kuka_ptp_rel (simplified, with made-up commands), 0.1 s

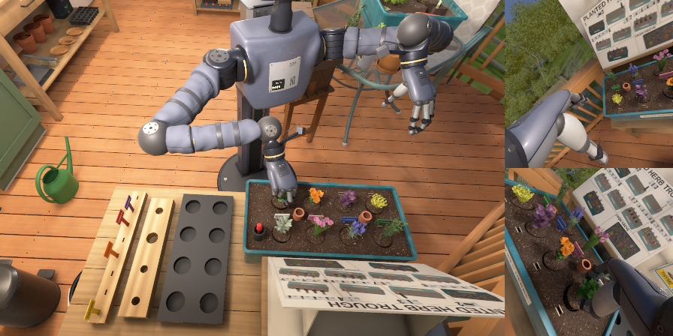R joints 84 55 -84 131 48 -83 74, 488 -178 983, 7 -4 -100, 100 5 6, 25, tips 16 25 124, 24 64 125, 6 67 125, -10 43 56, -22 42 51. L joints 111 48 -75 115 82 -98 66, 485 169 1191, 0 0 -100, -100 0 0, 96, tips 15 12 123, 21 -106 124, 4 -106 125, -13 -107 122, -28 -104 102. Torso joints 677. Base. Camera 805 -456 1699, -51 26 -82, 41 91 4

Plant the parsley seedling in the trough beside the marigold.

R: PTP_REL {A1 -0.33, A2 -0.01, A3 -0.17, A4 -0.13, A5 -0.43, A6 0.25, A7 0.05}
R: GRIP(10.2)
L: PTP_REL {A1 0.01, A2 -0.02, A3 0.00, A4 -0.06, A5 0.01, A6 -0.01, A7 -0.03}
